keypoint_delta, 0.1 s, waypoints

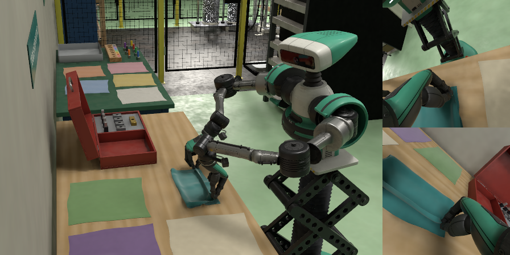R 35 922 1661, -1 100 0, -97 0 -26, 0, tips 15 38 125, 17 50 125, 6 48 125, -10 43 56, -22 42 51. L 106 920 1441, -21 96 -17, -74 -27 -62, 0, tips 15 -44 124, 24 -49 125, 6 -47 126, -10 -43 56, -22 -42 51. Base. Camera 951, 1 41 91, 100 -2 0

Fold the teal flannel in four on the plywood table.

R502506500505500502497500500t504532485i503486494m499486492r500500500l500500500 L502506500499500499505501505t504467481i494516492m497517489r500500500l501501501 B500500500
